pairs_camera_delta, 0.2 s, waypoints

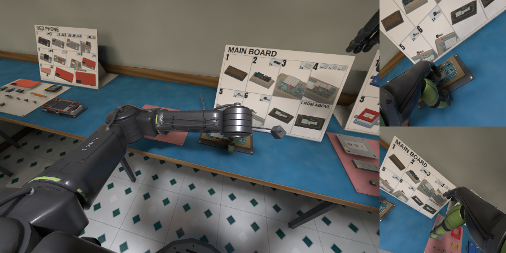R 384 -154 325, 0 72 69, 27 -67 69, 96, tips 15 -12 123, 21 106 124, 4 106 125, -13 107 122, -28 104 102. L 153 59 552, 1 71 71, -26 68 -68, 24, tips 16 -20 106, 17 -74 106, 6 -43 74, -10 -40 66, -21 -39 60. Base. Head 16 44. Camera 442, 0 -72 -70

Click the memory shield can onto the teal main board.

R: position x=+0 y=+0 z=+0 rotation rx=+0.0 ry=+0.0 rz=-0.1 | L: position x=+0 y=+1 z=-1 rotation rx=-0.6 ry=-0.2 rz=+0.5 grip=-5 thumb thumb_x=+0 thumb_y=-4 thumb_z=+0 index index_x=+0 index_y=+3 index_z=+2 middle middle_x=+0 middle_y=+0 middle_z=+0 ring ring_x=+0 ring_y=+0 ring_z=+0 little little_x=+1 little_y=+0 little_z=-1 | base forward=+0 left=+0 turn_left=+0.0
